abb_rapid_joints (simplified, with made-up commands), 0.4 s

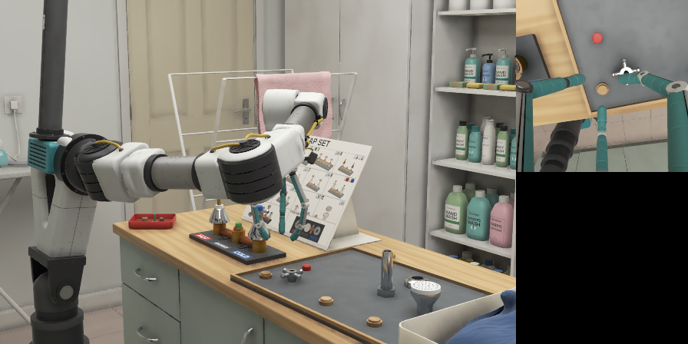R joints 117 77 -95 114 -79 102 -9, 417 -335 988, 0 1 -100, -69 -73 -1, 56, tips 0 -34 199, 30 17 199, -30 17 200. Torso joints 272. Base. Camera -576 -1606 1430, 58 79 -18, 81 -59 -1
MoveAbsJ [117.1,77.1,-94.9,113.8,-79.1,102.2,-9.0], v10, fine, tool0;
g_MoveTo 55.8;
Set_thumb [0.0,-34.4,199.2];
Set_index [29.6,17.3,199.3];
Set_middle [-29.6,17.0,199.6];
Set_torso [272.4];
Set_base [0.0,0.0,0.0];

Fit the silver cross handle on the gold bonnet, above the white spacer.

MoveAbsJ [113.9,84.9,-95.6,113.6,-84.0,100.7,-14.2], v200, fine, tool0;
Set_thumb [0.0,-33.9,199.1];
Set_index [28.9,16.8,199.2];
Set_middle [-29.7,17.1,199.6];
Set_base [0.1,0.0,0.0];
